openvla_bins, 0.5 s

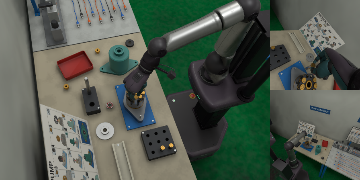R 4 25 1079, -4 49 87, -72 59 -37, 5, tips 15 34 124, 16 62 125, 7 45 62, -10 43 56, -22 42 50. Base. Camera 2022, 4 -49 -87

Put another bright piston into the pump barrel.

117 113 147 129 128 128 0 128 128 128 128 128 128 128 128 128 128 128 128 128 128 128 128 128 128
